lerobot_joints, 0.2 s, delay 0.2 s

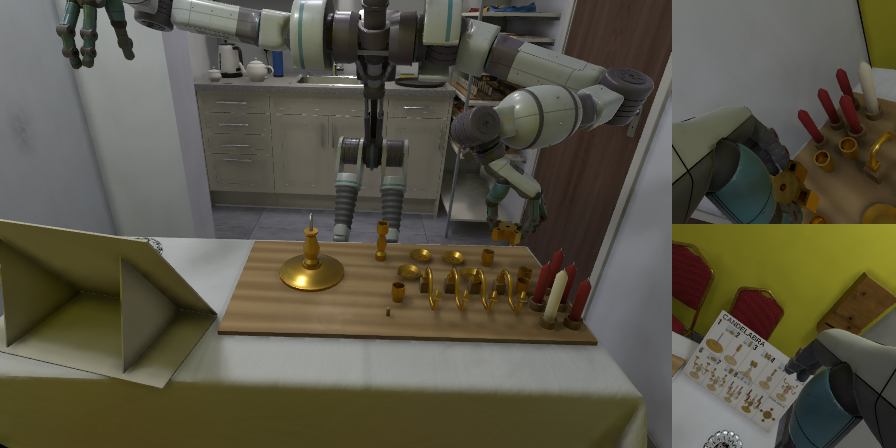R joints 33 98 14 113 90 -72 26, 605 -510 488, 0 0 -100, 100 0 0, 119, tips 21 -14 152, 30 130 154, 6 130 155. L joints 80 68 -74 133 44 -114 136, 516 373 125, 0 0 -100, -23 -97 0, 40, tips 22 -27 153, 33 -86 155, 10 -90 154. Torso joints 453. Base. Camera 1419 96 565, -88 -14 -46, -16 99 1
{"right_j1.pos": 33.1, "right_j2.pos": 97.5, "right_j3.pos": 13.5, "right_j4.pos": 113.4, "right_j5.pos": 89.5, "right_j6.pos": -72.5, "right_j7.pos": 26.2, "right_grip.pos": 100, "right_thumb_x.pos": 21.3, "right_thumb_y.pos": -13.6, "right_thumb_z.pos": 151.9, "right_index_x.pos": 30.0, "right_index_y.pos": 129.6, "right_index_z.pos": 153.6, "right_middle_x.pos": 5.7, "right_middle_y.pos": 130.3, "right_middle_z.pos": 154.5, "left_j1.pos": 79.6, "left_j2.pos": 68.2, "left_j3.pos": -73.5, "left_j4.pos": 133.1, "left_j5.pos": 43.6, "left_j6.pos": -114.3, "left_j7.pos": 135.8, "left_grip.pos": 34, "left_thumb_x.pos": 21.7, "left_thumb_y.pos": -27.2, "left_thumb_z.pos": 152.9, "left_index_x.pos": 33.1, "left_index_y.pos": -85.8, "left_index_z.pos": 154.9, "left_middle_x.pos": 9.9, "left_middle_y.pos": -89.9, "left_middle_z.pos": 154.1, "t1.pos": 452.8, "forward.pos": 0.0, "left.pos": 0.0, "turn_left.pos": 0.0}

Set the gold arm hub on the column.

{"right_j1.pos": 33.1, "right_j2.pos": 97.3, "right_j3.pos": 13.4, "right_j4.pos": 113.5, "right_j5.pos": 89.4, "right_j6.pos": -72.5, "right_j7.pos": 26.2, "right_grip.pos": 100, "right_thumb_x.pos": 21.2, "right_thumb_y.pos": -13.5, "right_thumb_z.pos": 151.9, "right_index_x.pos": 30.0, "right_index_y.pos": 129.5, "right_index_z.pos": 153.6, "right_middle_x.pos": 5.7, "right_middle_y.pos": 130.2, "right_middle_z.pos": 154.5, "left_j1.pos": 95.5, "left_j2.pos": 63.6, "left_j3.pos": -87.2, "left_j4.pos": 134.1, "left_j5.pos": 50.4, "left_j6.pos": -115.4, "left_j7.pos": 141.0, "left_grip.pos": 22, "left_thumb_x.pos": 24.3, "left_thumb_y.pos": -54.5, "left_thumb_z.pos": 145.2, "left_index_x.pos": 32.2, "left_index_y.pos": -71.2, "left_index_z.pos": 151.4, "left_middle_x.pos": 8.5, "left_middle_y.pos": -76.5, "left_middle_z.pos": 150.1, "t1.pos": 454.2, "forward.pos": 0.0, "left.pos": 0.0, "turn_left.pos": 0.0}
